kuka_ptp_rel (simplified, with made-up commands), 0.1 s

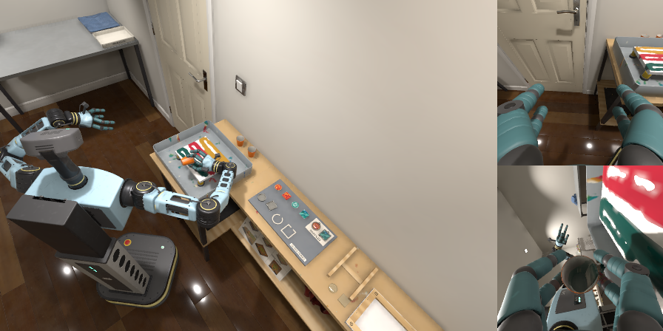R joints 71 107 -90 104 0 75 -100, 371 -341 137, 29 95 -10, -16 -5 -99, 37, tips 19 -27 131, 19 27 131, -19 27 131, -19 -27 131. L joints 51 63 -32 128 -105 60 -75, 508 137 197, 64 -57 -52, -67 -74 0, 100, tips 19 58 131, 19 -58 131, -19 -58 131, -19 58 131. Torso joints 603. Base. Camera -420 -643 1174, 61 0 -79, 11 -99 8

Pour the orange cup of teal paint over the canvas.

R: PTP_REL {A1 -0.34, A2 0.38, A3 -0.53, A4 -0.89, A5 0.86, A6 1.64, A7 0.34}
R: GRIP(37.5)
L: GRIP(100.0)
